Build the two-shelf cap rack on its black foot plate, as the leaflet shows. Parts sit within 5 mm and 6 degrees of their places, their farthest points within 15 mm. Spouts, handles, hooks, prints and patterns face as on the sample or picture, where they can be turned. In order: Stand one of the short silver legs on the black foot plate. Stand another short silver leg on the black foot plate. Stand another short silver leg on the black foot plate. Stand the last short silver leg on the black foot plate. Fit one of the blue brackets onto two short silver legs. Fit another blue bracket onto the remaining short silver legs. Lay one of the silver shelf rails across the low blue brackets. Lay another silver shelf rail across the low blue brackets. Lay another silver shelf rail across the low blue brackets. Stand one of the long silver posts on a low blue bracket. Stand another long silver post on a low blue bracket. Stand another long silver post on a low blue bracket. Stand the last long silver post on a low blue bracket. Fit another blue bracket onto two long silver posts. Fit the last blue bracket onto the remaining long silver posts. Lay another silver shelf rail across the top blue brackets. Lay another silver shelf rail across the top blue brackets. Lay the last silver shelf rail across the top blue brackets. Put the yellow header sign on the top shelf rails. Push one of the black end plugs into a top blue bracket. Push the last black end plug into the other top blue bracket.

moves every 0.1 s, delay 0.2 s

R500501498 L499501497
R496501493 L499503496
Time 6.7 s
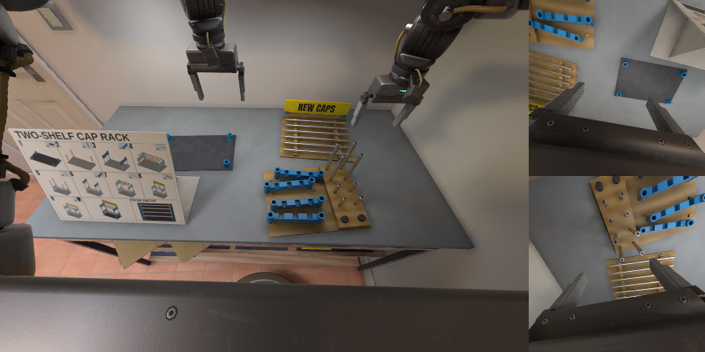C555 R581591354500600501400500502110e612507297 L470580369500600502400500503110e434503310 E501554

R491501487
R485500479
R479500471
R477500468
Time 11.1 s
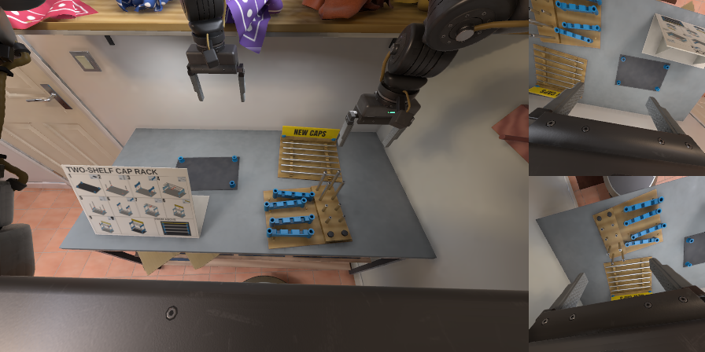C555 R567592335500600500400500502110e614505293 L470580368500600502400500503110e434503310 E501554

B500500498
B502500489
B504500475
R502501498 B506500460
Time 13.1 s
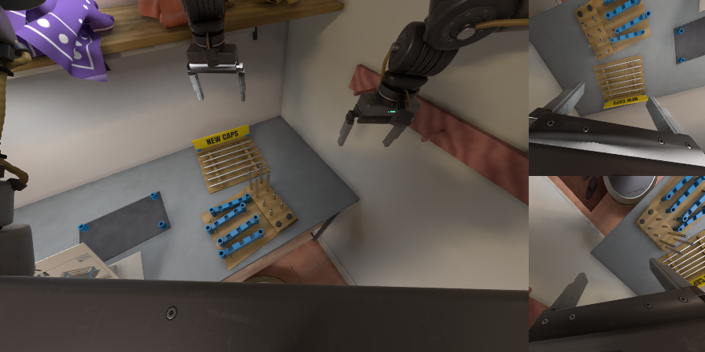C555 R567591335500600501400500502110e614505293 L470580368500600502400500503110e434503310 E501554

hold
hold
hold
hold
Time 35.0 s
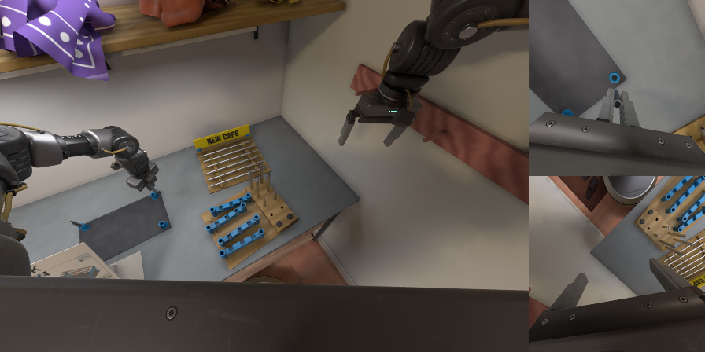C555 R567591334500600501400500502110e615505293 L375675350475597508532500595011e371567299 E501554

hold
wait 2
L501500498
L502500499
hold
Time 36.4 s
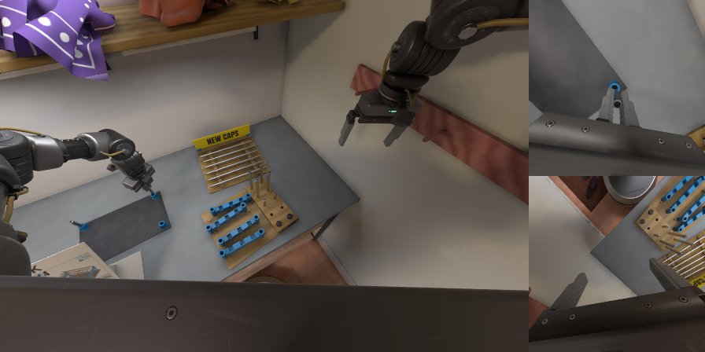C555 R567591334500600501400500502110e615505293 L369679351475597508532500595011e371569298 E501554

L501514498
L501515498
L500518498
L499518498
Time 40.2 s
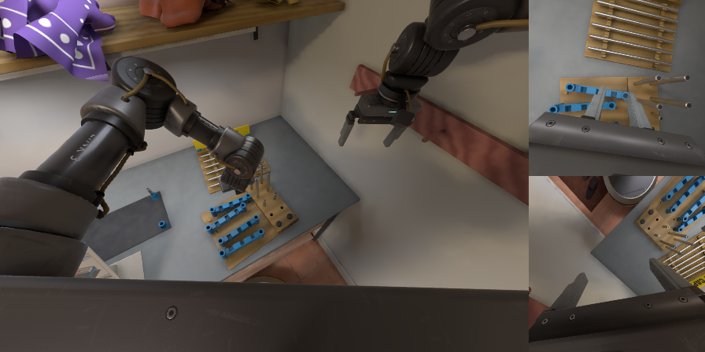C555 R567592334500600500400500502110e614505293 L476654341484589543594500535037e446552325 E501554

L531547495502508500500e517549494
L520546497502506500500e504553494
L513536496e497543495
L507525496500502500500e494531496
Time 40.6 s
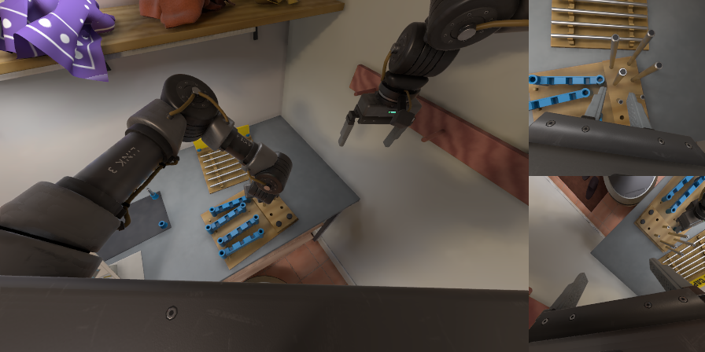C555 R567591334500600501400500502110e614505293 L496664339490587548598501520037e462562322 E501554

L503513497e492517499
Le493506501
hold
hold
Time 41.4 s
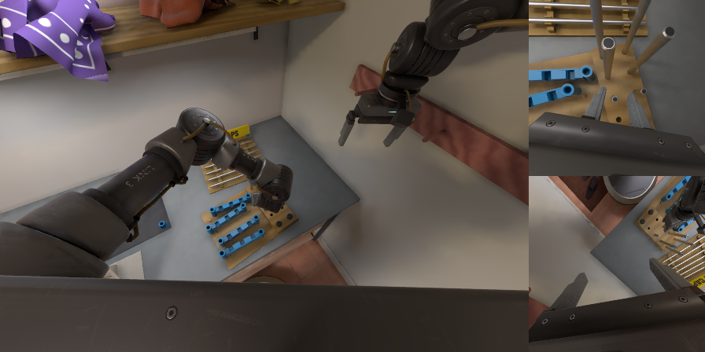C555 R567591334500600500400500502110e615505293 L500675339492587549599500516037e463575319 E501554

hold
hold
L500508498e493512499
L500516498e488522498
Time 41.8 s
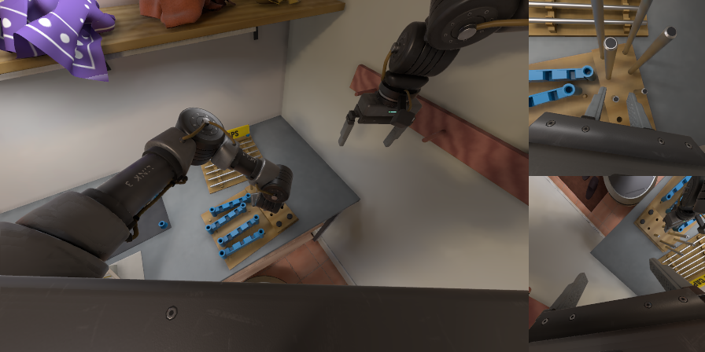C555 R567591334500600500400500502110e615505293 L500675339492587549599500516037e463575319 E501554

L499520498501500499500e489522497
L499520498e491521496
L500518498500500500500e492519496
L500513498e493515496
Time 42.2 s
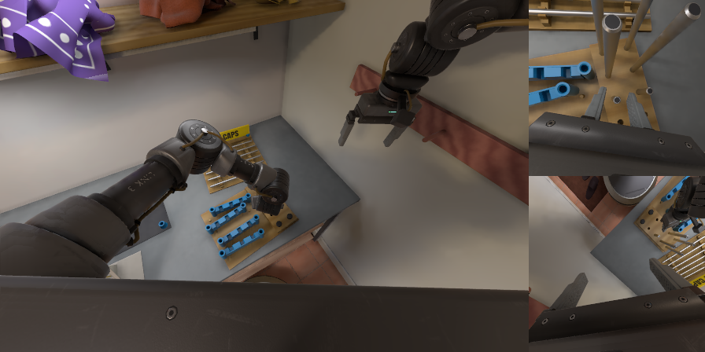C555 R567591334500600500400500502110e615505293 L500682339492586550599500516037e460582318 E501554

L500507498
hold
hold
L499500497500500500463
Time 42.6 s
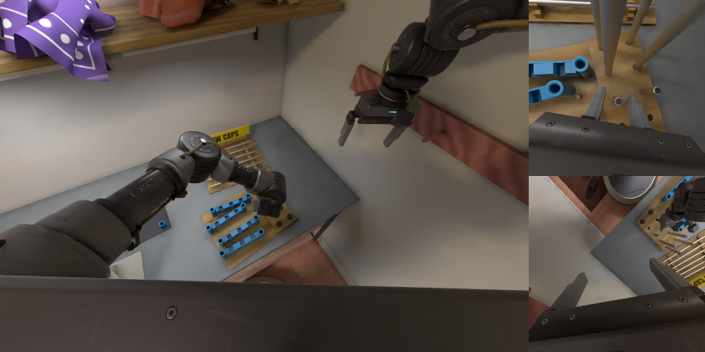C555 R567592334500600501400500502110e615505293 L500687339492587550599500516037e458589316 E501554

hold
hold
hold
hold
hold
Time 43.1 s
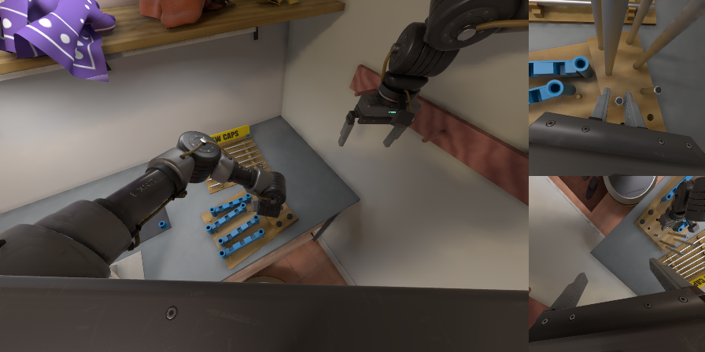C555 R567592334500600500400500502110e615505293 L500687339492587550599500516017e458589316 E501554

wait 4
L500499498
hold
hold
L500500498
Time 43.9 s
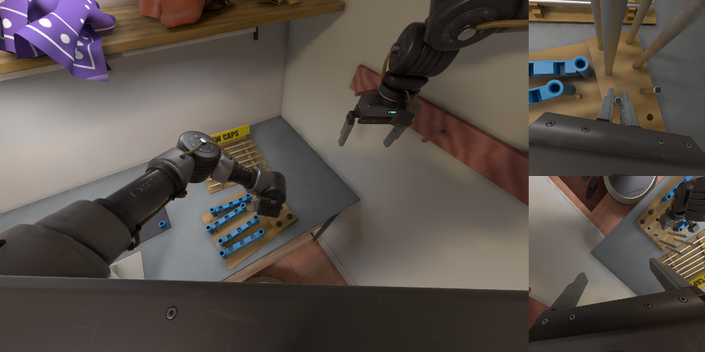C555 R567592334500600500400500502110e615505293 L500686339492587550599500516011e458589316 E501554

hold
L500498498
L500489498
L499478498
L495468498500499500500
L491461498500498500500e495467511
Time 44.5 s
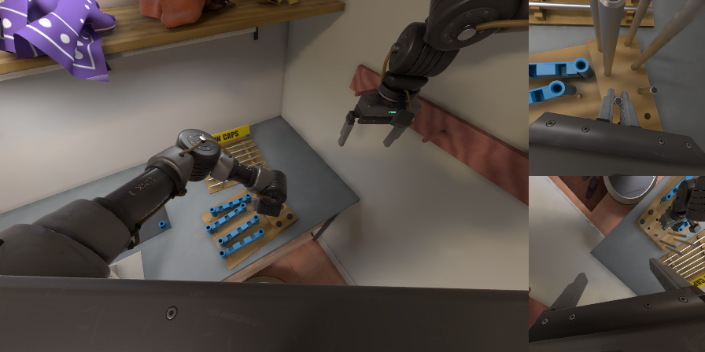C555 R567592334500600500400500502110e615505293 L500683339493587550599500516011e458588317 E501554

L482452499500496500500e498444514
L472448498500494501500e498430513
L460452498500491501500e489433510
L449461497500489501500e476449507
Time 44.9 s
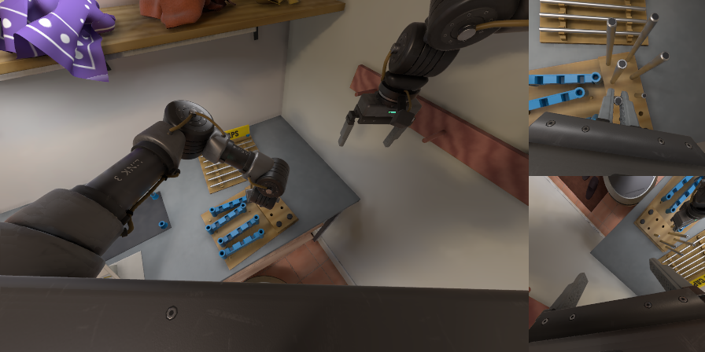C555 R567592334500600500400500502110e615505293 L495665339492586550598499519011e457572321 E501554

L441486496499485501500e463479506
L434507494499481501500e457504506
L432515493500478501500e457513504
L432514491500477500500e454510503
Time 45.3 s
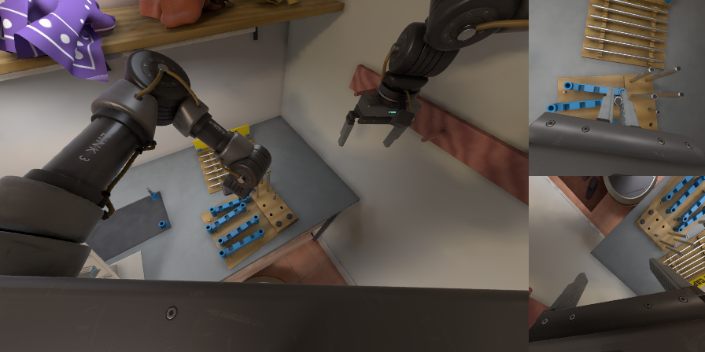C555 R567592335500600501400500502110e614505293 L472653339482587547593499537011e450551325 E501554

L432511488500474500500
L433509486500472501500
L433510483500470501500
L433510482500468501500
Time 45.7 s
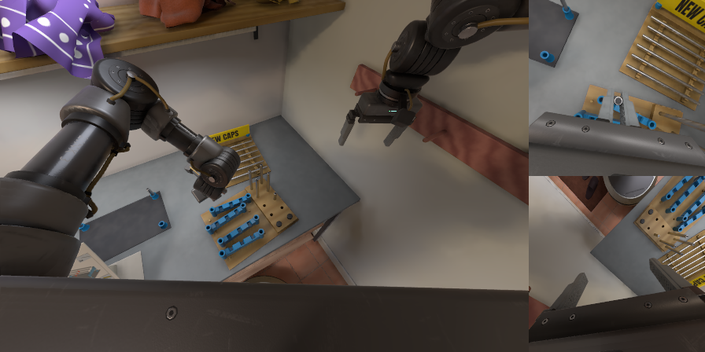C555 R567591334500600500400500502110e614505293 L443658335467587537573499568011e432554325 E501554

L435510481500466500500e452505489
L436510479500464500500
L439508477500464500500
L443508476500464500500
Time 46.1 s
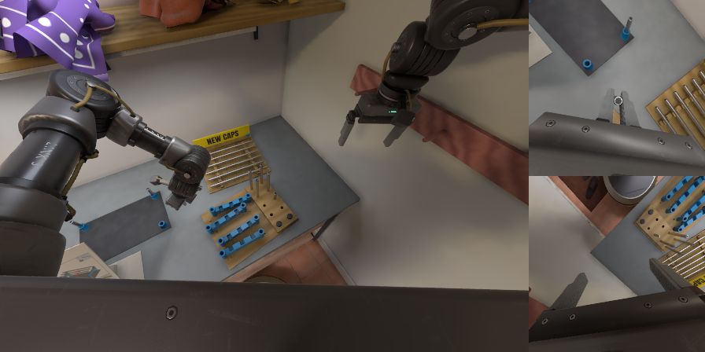C555 R567591334500600500400500502110e615505293 L418662329454586520539500592011e411558322 E501554

L447508476500464500500
L450508476500463501500
L454508476500463501500
L456507475500463500500
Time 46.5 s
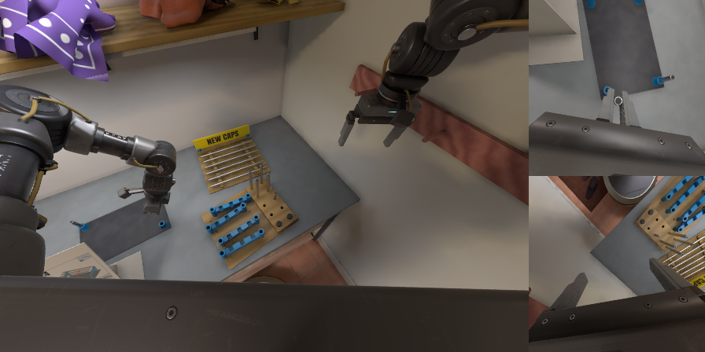C555 R567591334500600500400500502110e615505293 L390666318451587489478500598011e389560313 E501554

L458507476500464500500
L460507475500464500500
L462506475500464500500
L464506476500464500500
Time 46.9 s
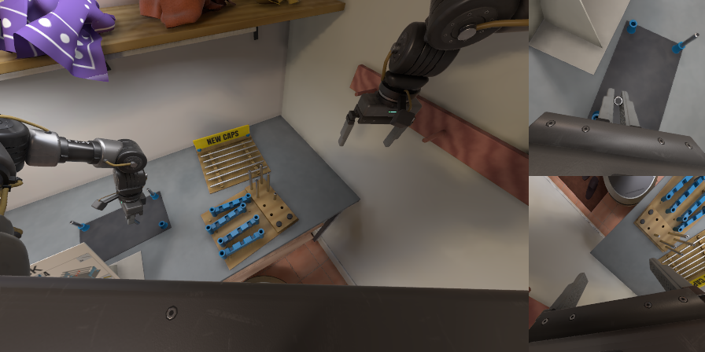C555 R567592334500600500400500502110e615505293 L371670308464586464430500571011e373562301 E501554

L466506476500464500500
L467506477501464501500
L470505479500466501500
L474505481500469500500
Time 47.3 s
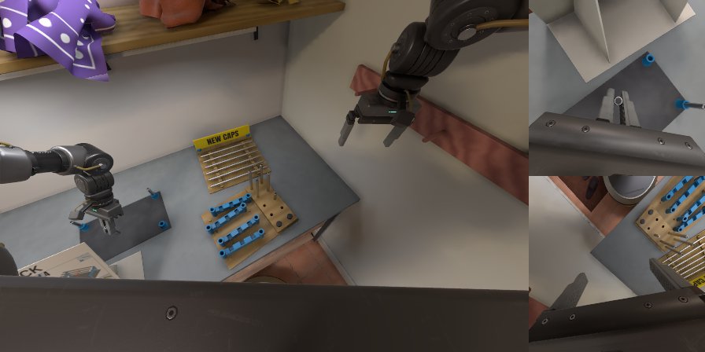C555 R567591334500600500400500502110e615505293 L356672298488586451403500524011e363566289 E501554

L481504485500477500500
L489502489500486500500
L495501493500493501500
hold
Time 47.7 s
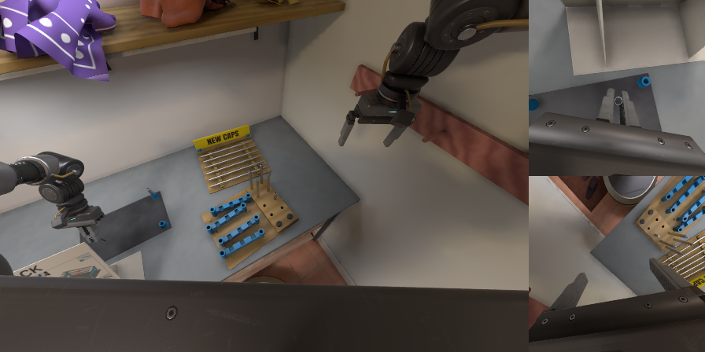C555 R567591334500600501400500502110e615505293 L346674292509586450401500483011e359571282 E501554

hold
hold
hold
hold
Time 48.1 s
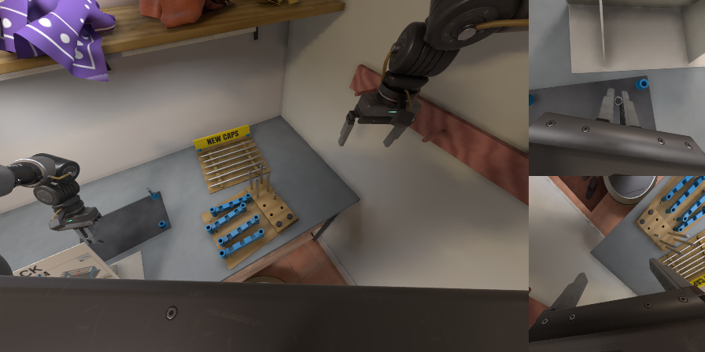C555 R567592334500600500400500502110e615505293 L344674291510586451402500479011e358571281 E501554

hold
L502500498
Le512503516
hold
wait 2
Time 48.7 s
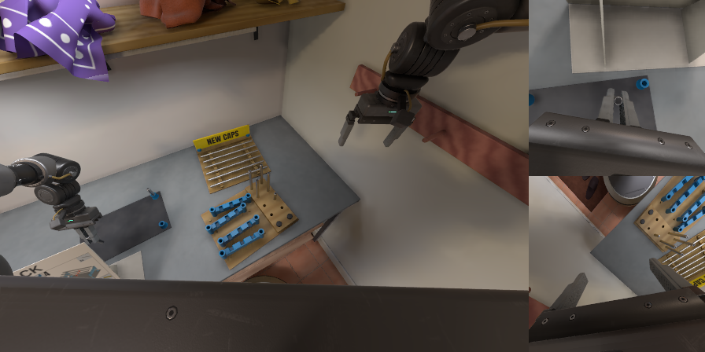C555 R567592334500600500400500502110e615505293 L345675291510586451402500480011e358571282 E501554

L493501488
L484502478
L477503470500500499500
L474505467
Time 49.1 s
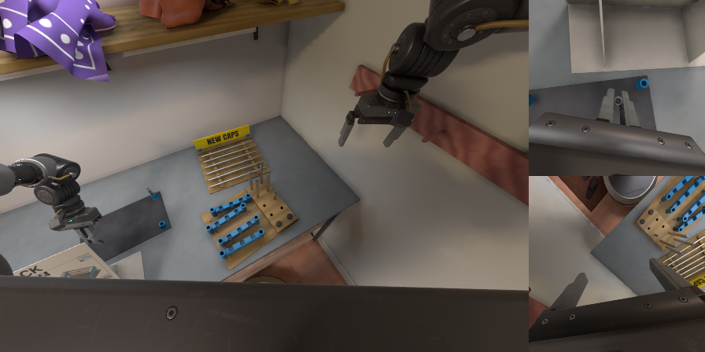C555 R567592334500600500400500502110e615505293 L343675290510586451402500480011e358571281 E501554

L475507469
L480509474
L489512484e508522505
L498515493e513526511
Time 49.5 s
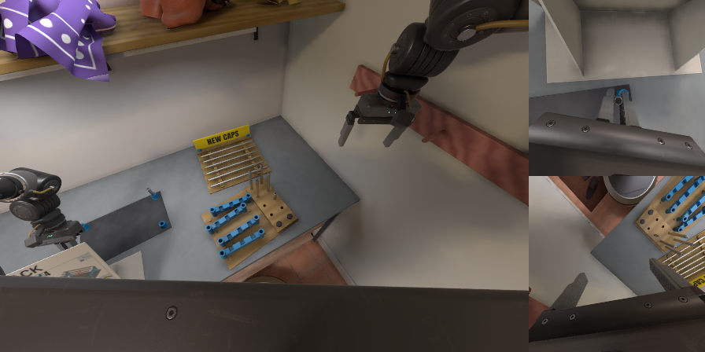C555 R567592334500600500400500502110e615505293 L334677279511586451402501480011e354573275 E501554

L502517496
L502516498
L502516496
L502517496
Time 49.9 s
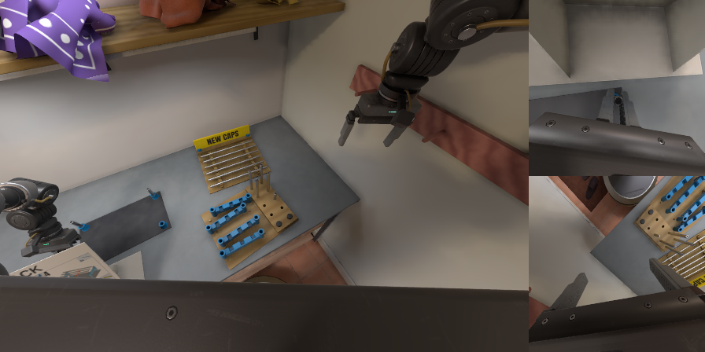C555 R567591334500600501400500502110e615505293 L329682274511586451402500480012e355579274 E501554

L502512496
L503506496
hold
hold
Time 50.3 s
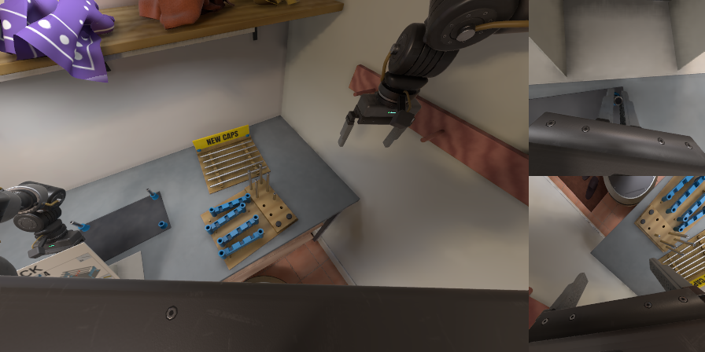C555 R567592334500600501400500502110e614505293 L329686275510586451402500480011e357584276 E501554

hold
L502509497
L502513497
L502508497
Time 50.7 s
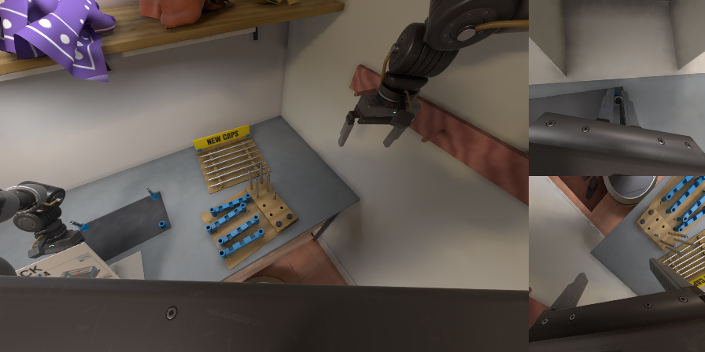C555 R567592334500600500400500502110e614505293 L329686275510586451402500480011e357583275 E501554

L503501496
L503500496
hold
L503499496
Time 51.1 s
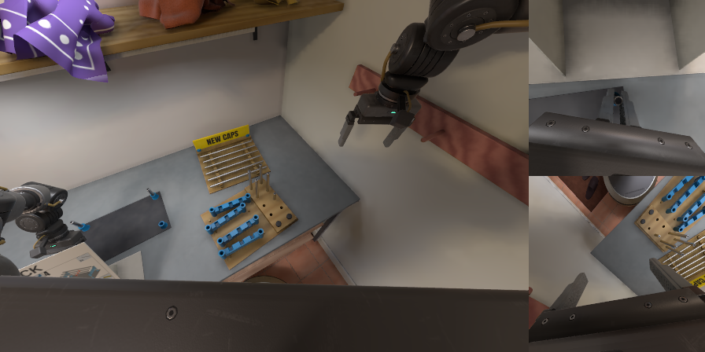C555 R567592334500600501400500502110e614505293 L328687275510586451402500480011e357585276 E501554

hold
hold
L504500496
L504501496499500500523
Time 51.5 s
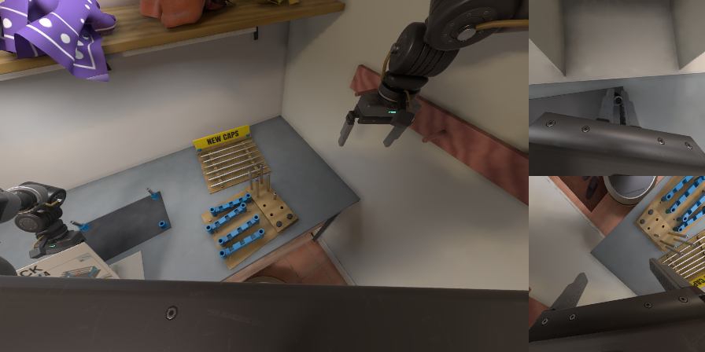C555 R567592334500600500400500502110e615505293 L329687274510586451402500480011e358584275 E501554

hold
hold
hold
L502500497
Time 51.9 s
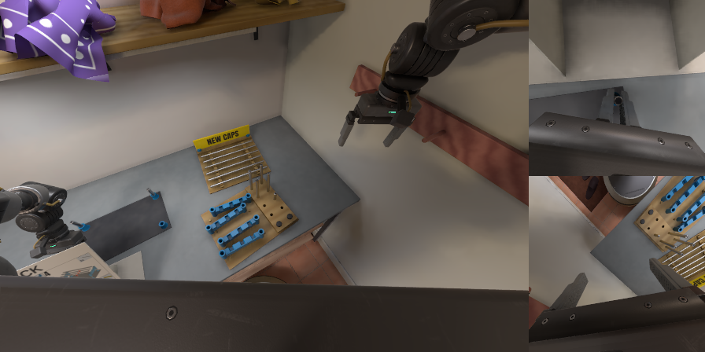C555 R567592334500600501400500502110e615505293 L330687274510586451402500480016e358584275 E501554

hold
L502498497
L502487497
L504476500501501500500
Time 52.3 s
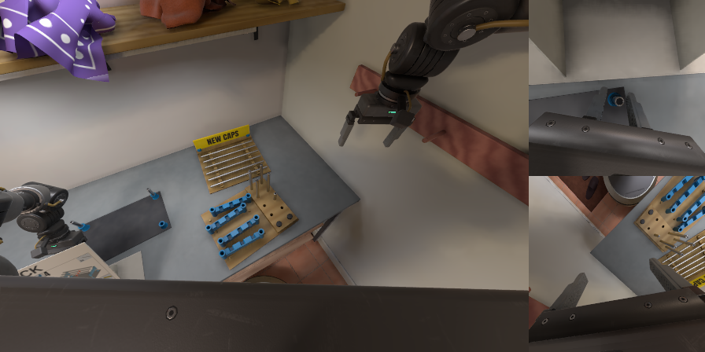C555 R567592334500600500400500502110e615505293 L330688274510586450402500480034e358584276 E501554

L514472510501508500503
L526473522500516500500
L537479533499523500500
L543487540499526500500
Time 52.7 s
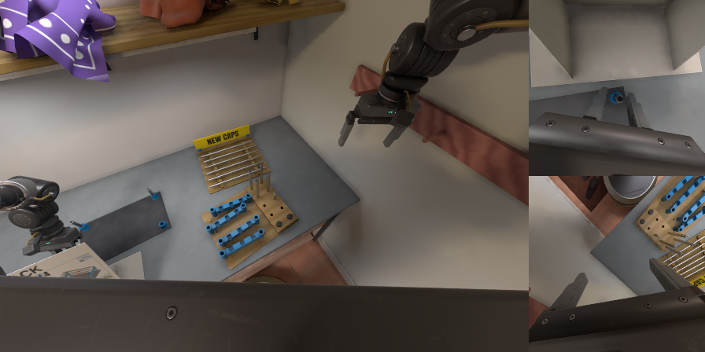C555 R567592334500600500400500502110e615505293 L331681275509587451402500482034e354575272 E501554

L546491541499527500500
L547492540500528499500e531497547
L548491539500529499500e537492550
L549491537500529500500e543492552
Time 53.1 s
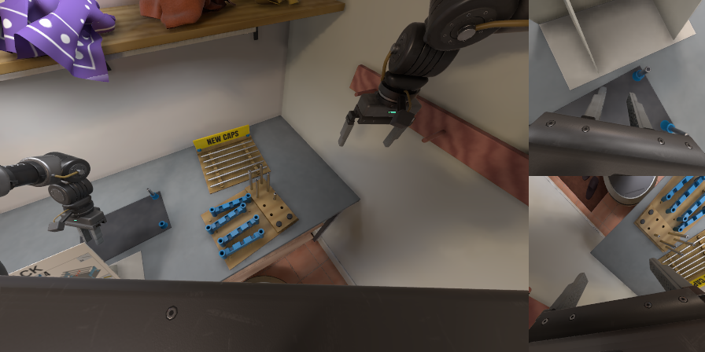C555 R567592334500600500400500502110e614505293 L349673293489586451402500521037e357569281 E501554

L551491536500529500500
L552491535500529500500
L553491533500529500500e551496542
L554491531500529500500e558490542
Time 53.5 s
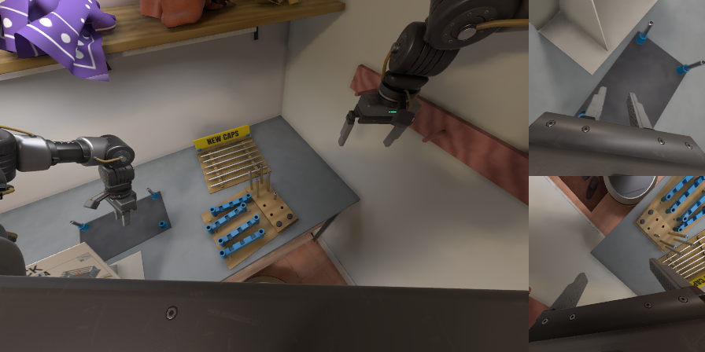C555 R567591334500600501400500502110e615505293 L367669309472587459418500557037e371565298 E501554

L556490529500530500500e559490537
L558490528500530500500e559493531
L558491525500530500500e558496526
L560491524500530500500e565490524
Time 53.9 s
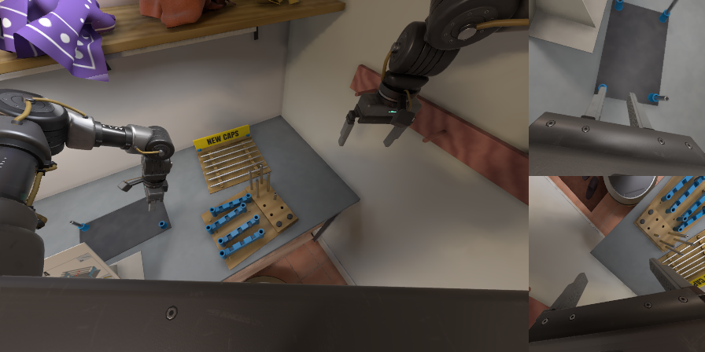C555 R567591334500600500400500502110e615505293 L393664325455587477455500589037e391560313 E501554

L560491522500530500500e565488520
L562490520500530500500e560490514
L563490517500529500500
L564491514500529500500
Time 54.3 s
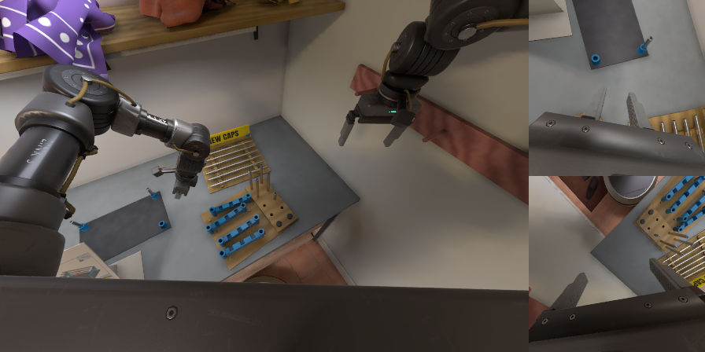C555 R567591334500600500400500502110e615505293 L415660335450586496493500600037e415555323 E501554

L565491512500530499500
L565490509500529499500
L566490507500529500500e548492496
L566490505501529500500
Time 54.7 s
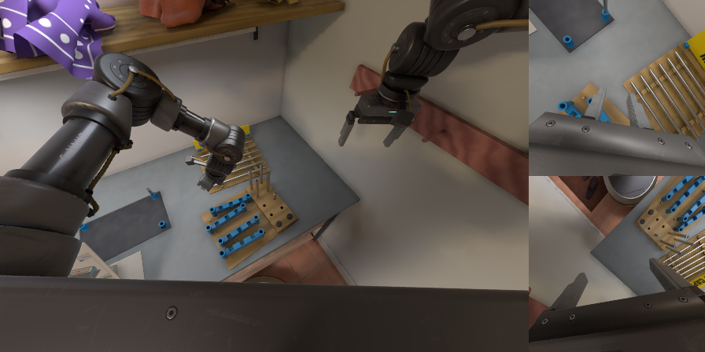C555 R567592334500600500400500502110e614505293 L446656344454587520542501591037e437552325 E501554

L567489504501529500500
L566490503500528499500
L566493501500528499500
L564499498500527499500e526509493
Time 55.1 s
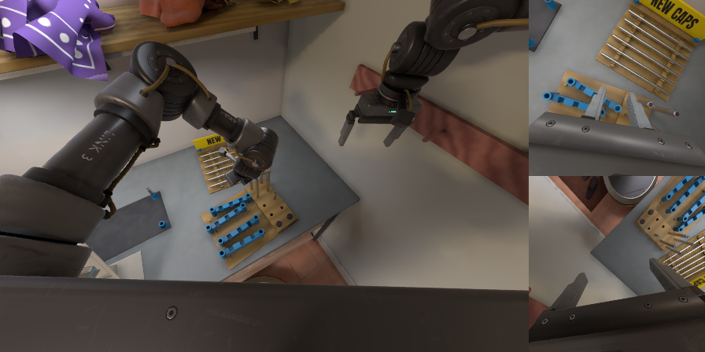C555 R567591334500600500400500502110e614505293 L475651348467586538576501565037e456547323 E501554

L553519496500522500500e517532496
L541541496500517500500e508555498
L528552496500512499500e499567497
L518551496501508499500e493564495
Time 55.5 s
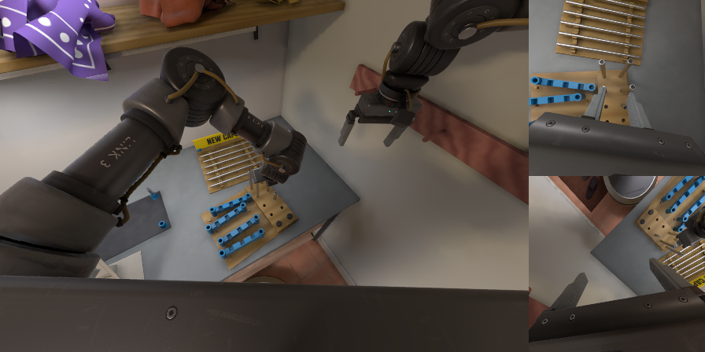C555 R567591334500600501400500502110e614505293 L502652348484587547595501531037e469551320 E501554

L509540496501505500500e492550494
L504527496500503500500e493534495
L501514497e495519497
hold
